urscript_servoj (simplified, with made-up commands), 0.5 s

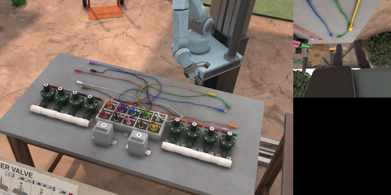R joints -17 33 25 128 42 37 22, 299 327 101, -39 48 -79, -67 -73 -11, 27. Torso joints 522. Base. Camera 1264 1303 1268, -39 -60 -69, -85 52 3
servoj([-0.2893, 0.5836, 0.4401, 2.2384, 0.7254, 0.6545, 0.3859])
rq_move(161)
set_torso([0.522])
set_base([0.000, 0.000, 0.0000])

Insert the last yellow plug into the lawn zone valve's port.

servoj([-0.1987, 0.7920, 0.5858, 2.3138, 1.0741, 0.5368, 0.1889])
set_base([0.000, 0.000, 0.0001])
